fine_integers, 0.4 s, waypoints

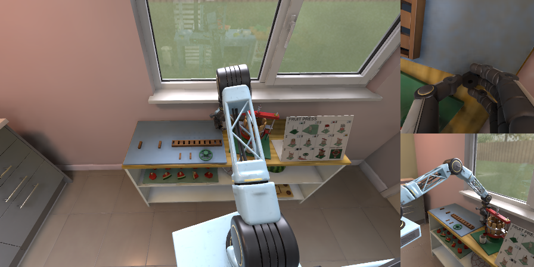R 838 -228 41, 0 0 -100, 100 2 0, 29, tips 0 -21 174, 30 13 175, 0 31 179, -30 13 175. Camera 18 180 918, 66 -19 -72, -28 -96 0
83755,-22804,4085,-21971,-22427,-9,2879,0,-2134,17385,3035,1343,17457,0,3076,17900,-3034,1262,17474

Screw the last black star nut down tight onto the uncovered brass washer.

82949,-22612,9343,-21785,-22537,37,1519,0,-2175,17489,3034,1986,17740,0,1946,17700,-3034,1912,17755
